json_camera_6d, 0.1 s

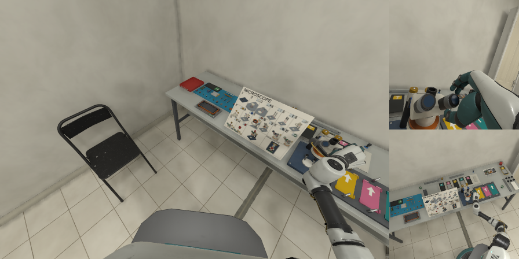R 641 96 621, 52 8 85, 78 -46 -43, 42, tips 15 18 124, 24 75 125, 6 75 125, -10 40 65, -22 39 59. Base. Camera 783, 0 -65 -76
{"arm": {"position": [0.641, 0.096, 0.621], "rotation": [-0.355, -0.886, 0.298, 0.777, -0.457, -0.432], "gripper": 0.042, "thumb": [0.015, 0.018, 0.124], "index": [0.024, 0.075, 0.125], "middle": [0.006, 0.075, 0.125], "ring": [-0.010, 0.040, 0.065], "little": [-0.022, 0.039, 0.059]}, "base": [0.000, 0.000, 0.000]}

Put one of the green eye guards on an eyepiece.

{"arm": {"position": [0.638, 0.096, 0.616], "rotation": [-0.355, -0.886, 0.298, 0.777, -0.457, -0.432], "gripper": 0.042, "thumb": [0.015, 0.018, 0.125], "index": [0.024, 0.076, 0.125], "middle": [0.006, 0.076, 0.125], "ring": [-0.010, 0.040, 0.066], "little": [-0.022, 0.040, 0.059]}, "base": [0.000, 0.000, 0.000]}
